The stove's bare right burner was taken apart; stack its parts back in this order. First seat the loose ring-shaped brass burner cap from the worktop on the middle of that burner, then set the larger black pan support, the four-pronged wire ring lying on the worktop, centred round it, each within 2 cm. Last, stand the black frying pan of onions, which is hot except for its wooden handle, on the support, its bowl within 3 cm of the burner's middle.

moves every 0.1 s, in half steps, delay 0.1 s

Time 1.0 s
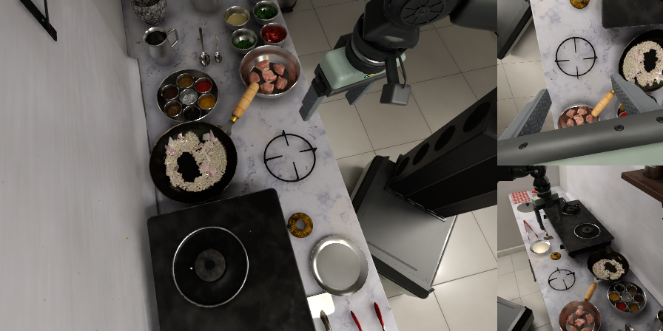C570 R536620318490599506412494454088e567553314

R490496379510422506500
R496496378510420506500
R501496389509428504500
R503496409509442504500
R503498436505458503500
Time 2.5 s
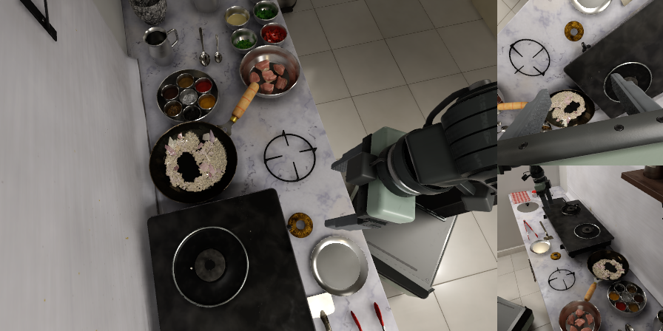C570 R536620278478597504480500402088e575554280

R500530500e500530500
R500538500e500538500
R500544500e498542500
R500550500e496544499
R500556500e494544499
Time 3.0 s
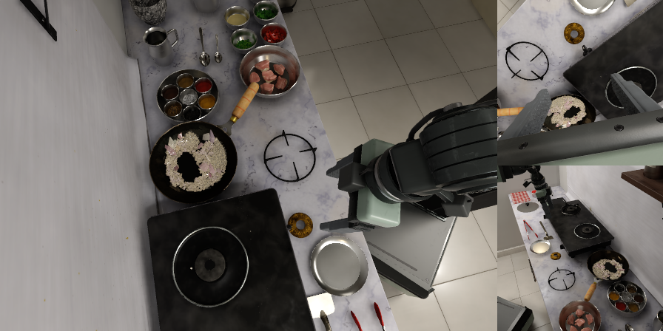C570 R536630278478597504480500402088e575563280

R500556500e494544499
R500556500e496544501
R500554500e498544500
R500556500e498544498
R500556500e498544498
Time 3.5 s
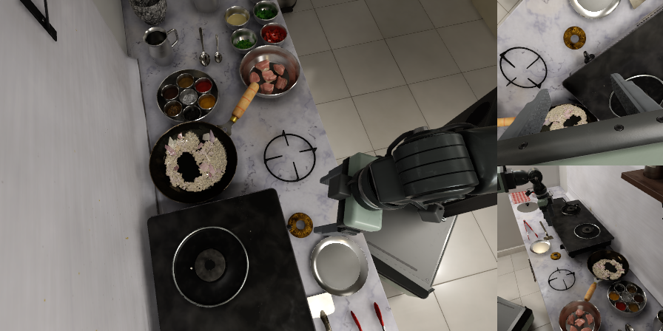C570 R536642278479598504480500402088e574575280

R500554500e500544498
R500554500e500544500
R500554500e498544500
R500556500e498544500
R500556500e498544498
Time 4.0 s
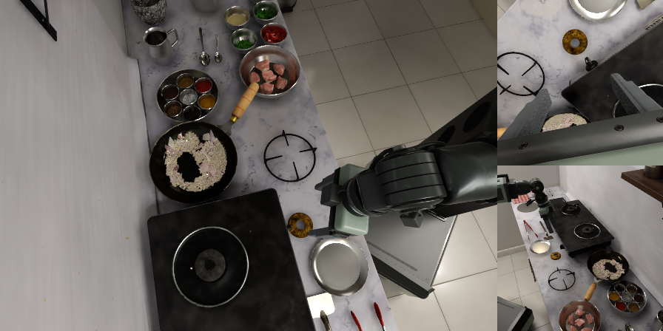C570 R536655278479598504480500402088e574588280

R500556500e498544498
R500556500e498544498
R500556500e498544500
R500556500e498544500
R500556500e498544498
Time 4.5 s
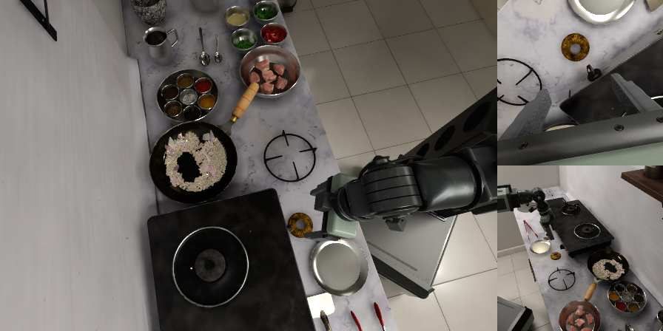C570 R536667278479598504480500402088e574600280

R500556500e498544498
R500556500e500544498
R500554500e500544500
R500556500e500544500
R500556500e498544498
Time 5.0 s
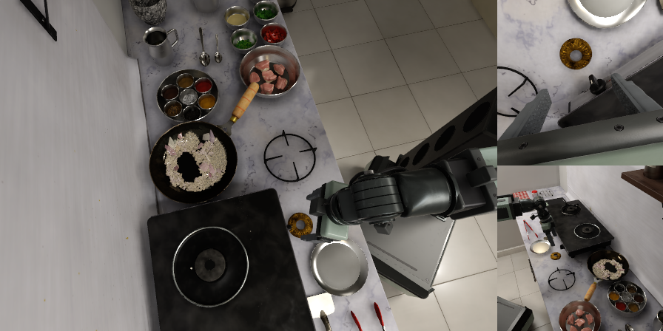C570 R536680278479598504480500402088e574613280

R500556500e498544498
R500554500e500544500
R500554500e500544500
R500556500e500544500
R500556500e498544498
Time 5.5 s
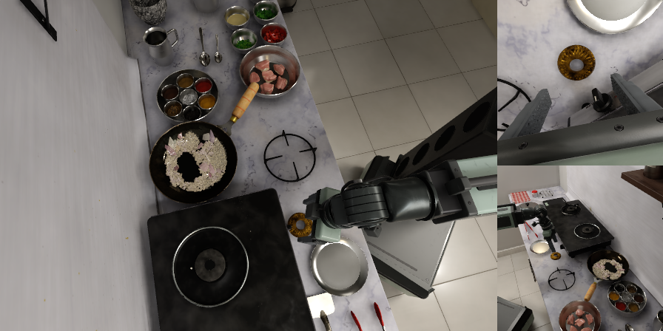C570 R536692278479598504480500402088e574625280

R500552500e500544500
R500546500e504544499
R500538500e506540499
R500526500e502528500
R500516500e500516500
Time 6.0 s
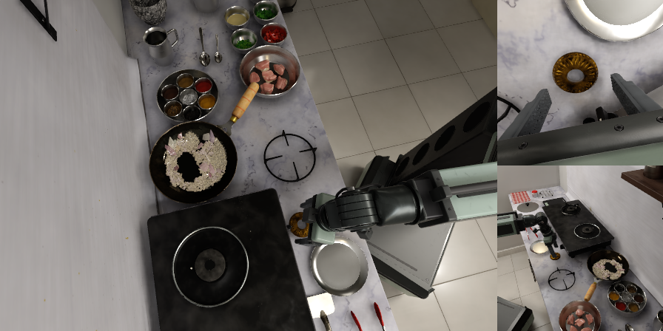C570 R536704278478597504480500402088e575638280

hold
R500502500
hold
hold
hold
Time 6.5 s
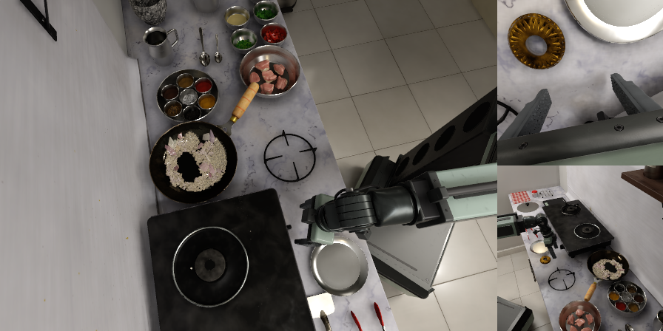C570 R536705278478597504480500402088e575640280

R491496498501510506500
R482494494504522509500
R476490493505534515500
R475486497506544519500
R482482502509546521500
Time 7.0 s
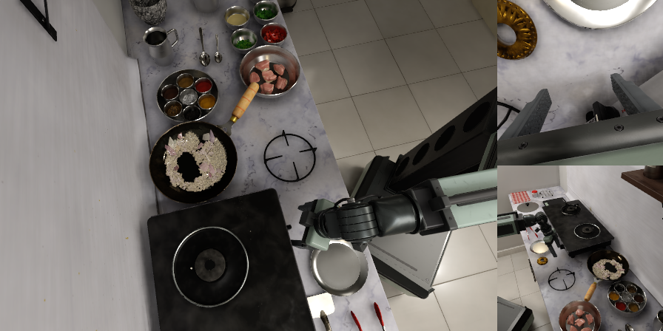C570 R532703277471595512462500408088e575640276

R487480507512546520500
R490476510512548520500
R489476515511550520500
R496506499495492497500
hold
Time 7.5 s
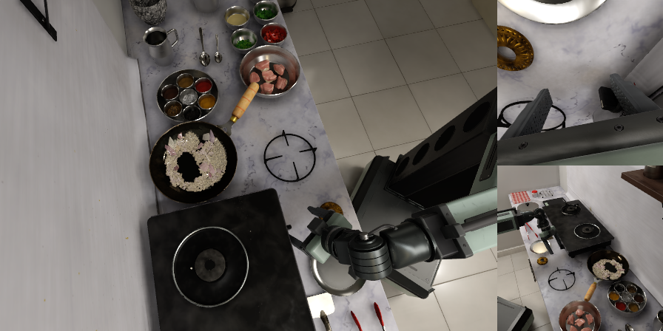C570 R534699279468588536433506426085e578640263

R491510498489494498497
hold
hold
R522506507502508491500
R553510517506514478503
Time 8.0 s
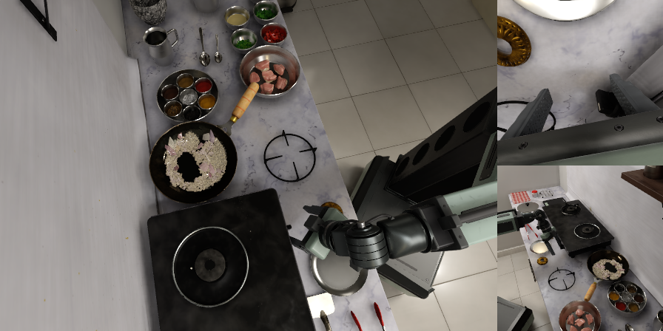C570 R533701279468590528441505419085e578640267

R579506526512522471500
R592496529518532470500
R586484526522538479500
R572472519527542490500
R552464513531542501500
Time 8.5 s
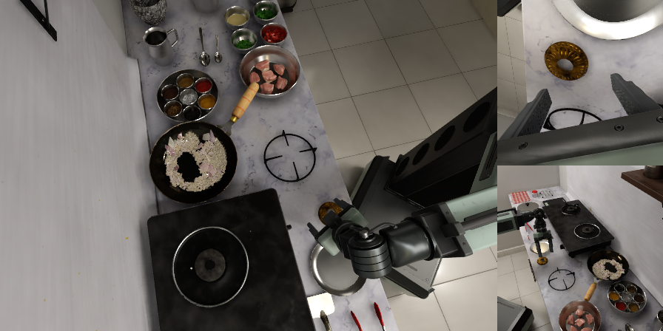C570 R553699286497589546425529440088e578640263

R535460509531540512500
R521460504529536522500
R510458498529532529500
R501458496528528533500
R496460493524526536500
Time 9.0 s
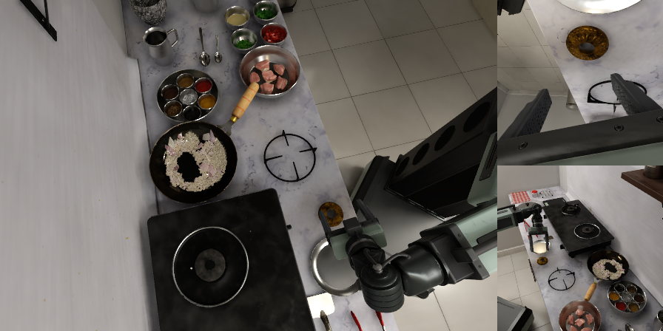C570 R560689287502573568406524477088e581640252

R494466493520520535500
R492472493514514528500
R495480495511508520500
R497486495507506513500
hold
